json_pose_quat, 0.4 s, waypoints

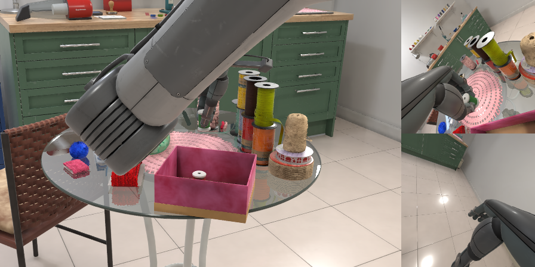R 687 -495 253, 0 0 -100, 100 0 0, 114, tips 18 -13 147, 25 124 148, 5 125 149, -15 125 145, -33 123 122. L 608 586 134, 7 21 -97, -95 -28 -13, 8, tips 18 -40 148, 29 -66 149, 8 -67 149, -12 -51 67, -26 -49 61. Camera -328 319 452, 90 27 -35, 29 -96 3
{"right": {"position": [0.687, -0.495, 0.253], "rotation": [0.001, -0.707, -0.707, 0.001], "gripper": 0.114, "thumb": [0.018, -0.013, 0.147], "index": [0.025, 0.124, 0.148], "middle": [0.005, 0.125, 0.149], "ring": [-0.015, 0.125, 0.145], "little": [-0.033, 0.123, 0.122]}, "left": {"position": [0.608, 0.586, 0.134], "rotation": [0.107, -0.798, 0.592, 0.035], "gripper": 0.008, "thumb": [0.018, -0.040, 0.148], "index": [0.029, -0.066, 0.149], "middle": [0.008, -0.067, 0.149], "ring": [-0.012, -0.051, 0.067], "little": [-0.026, -0.049, 0.061]}}

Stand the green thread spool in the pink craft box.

{"right": {"rotation": [0.000, -0.707, -0.707, 0.001]}, "left": {"position": [0.490, 0.509, 0.120], "rotation": [0.083, -0.814, 0.573, 0.045], "gripper": 0.000, "thumb": [0.019, -0.051, 0.145], "index": [0.027, -0.061, 0.148], "middle": [0.007, -0.062, 0.147], "ring": [-0.013, -0.051, 0.067], "little": [-0.025, -0.049, 0.061]}}
